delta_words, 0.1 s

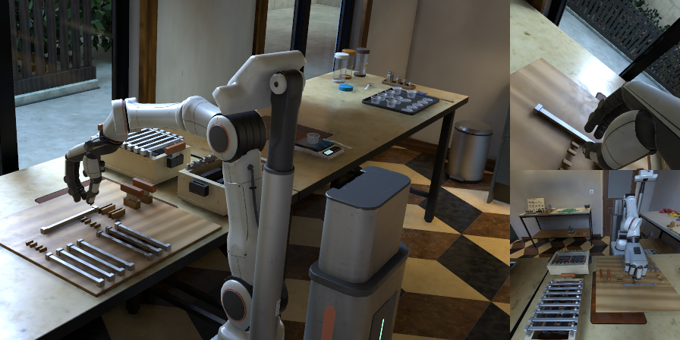R -403 782 1654, 1 100 0, -82 0 57, 14, tips 21 49 177, 34 84 178, 9 84 178, -14 57 93, -30 55 85. Base. Camera 867, 3 38 93, 100 -8 0

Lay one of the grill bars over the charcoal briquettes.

R left 30 down 15 near 14 tipleft 1 close 1t500500500i500500500m499500500r500499499l500500500 B500500500
